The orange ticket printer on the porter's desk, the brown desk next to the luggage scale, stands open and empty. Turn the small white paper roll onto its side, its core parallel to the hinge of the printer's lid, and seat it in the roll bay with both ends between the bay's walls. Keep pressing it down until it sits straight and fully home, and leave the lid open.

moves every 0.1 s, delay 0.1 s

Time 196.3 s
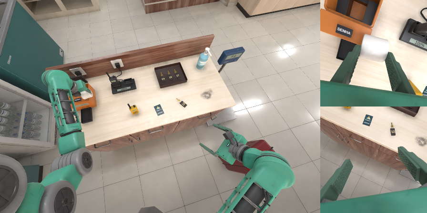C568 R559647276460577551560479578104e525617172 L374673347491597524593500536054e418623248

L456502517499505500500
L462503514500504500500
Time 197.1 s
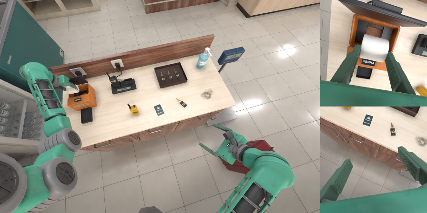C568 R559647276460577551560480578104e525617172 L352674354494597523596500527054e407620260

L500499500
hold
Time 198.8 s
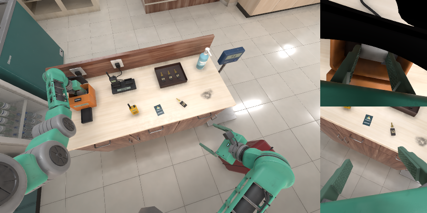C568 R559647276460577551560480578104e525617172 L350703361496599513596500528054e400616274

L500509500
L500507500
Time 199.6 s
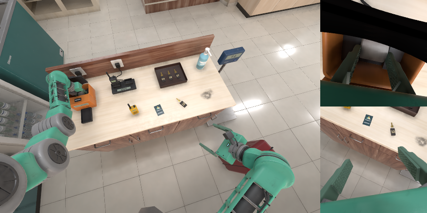C568 R559647276460577551560480578104e525617172 L350707361495599514596501528054e400616275

hold
hold
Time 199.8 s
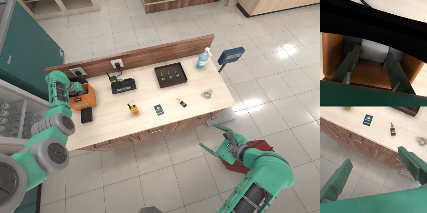C568 R559647276460577551560480578104e525617172 L350706361496599514596500528055e399615275

L500499500
hold
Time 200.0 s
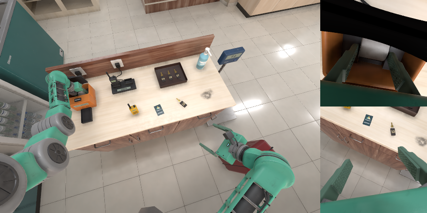C568 R559647276460577551560480578104e525617172 L350707361496599513596500528068e399615275

L500497500
L501487499
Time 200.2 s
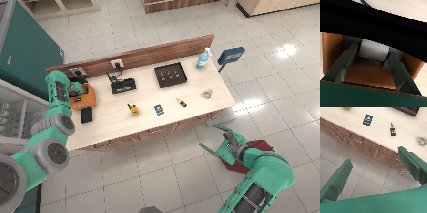C568 R559647276460577551560480578104e525617172 L350706361496599514596500528068e400615275

L501474498
Re500499500 L501461497500500500503e507506489
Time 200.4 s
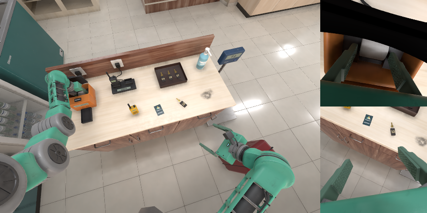C568 R559647276460577551560480578104e525617172 L350703361496599514596500528068e401616274

L501454495500500500509
L502449493501500501500
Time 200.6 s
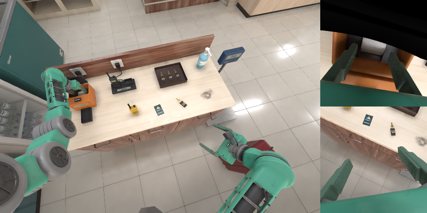C568 R559647276460577551560480578104e525617172 L351695360496599514596500528068e402617271

L503448489503500501522
L505451485506501501500
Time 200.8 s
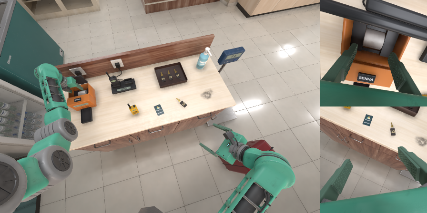C568 R559647276460577551560480578104e525617172 L351685359495599515596501528069e404618267

L505456482508501502526
L505463483507500502500
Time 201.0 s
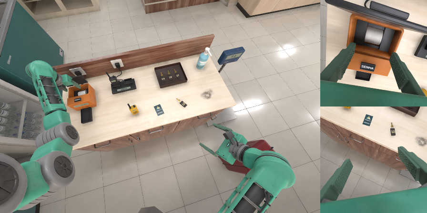C568 R559647276460577551560480578104e525617172 L352675356494598520596500527085e407619262

L505468485507499502515
L504474488505500501500
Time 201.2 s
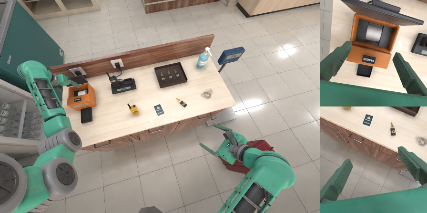C568 R559647276460577551560480578104e525617172 L353669352492597524596500528102e409620257

L503480490504500501500
L501489495
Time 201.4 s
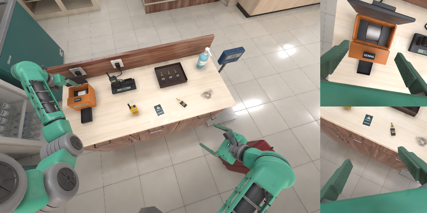C568 R559647276460577551560480578104e525617172 L354664351492596528596500528104e410620255

L500495499501500500500
hold
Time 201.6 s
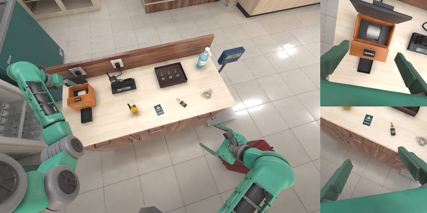C568 R559647276460577551560480578104e525617172 L354662349491595529596500528104e411621254

hold
hold
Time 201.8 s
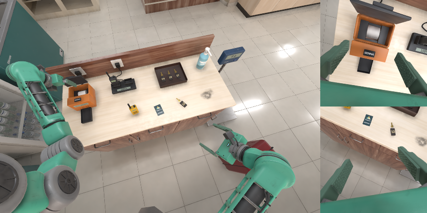C568 R559647276460577551560480578104e525617172 L354661349491595529596500528104e411621254

hold
hold
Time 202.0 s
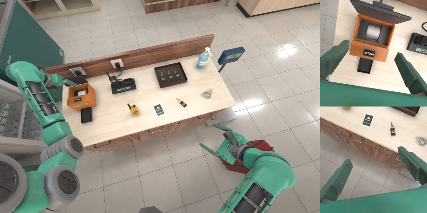C568 R559647276460577551560480578104e525617172 L354661349491595529596500528104e411621254

hold
hold
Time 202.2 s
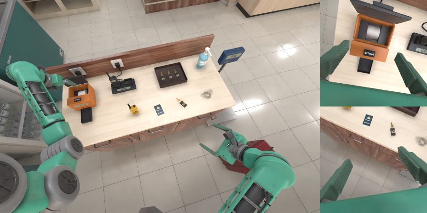C568 R559647276460577551560480578104e525617172 L354662349491595529596500528104e411621254

hold
hold
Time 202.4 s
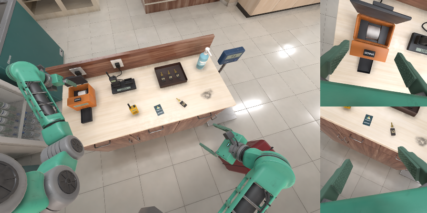C568 R559647276460577551560480578104e525617172 L354662349491595529596500528104e411621254

done
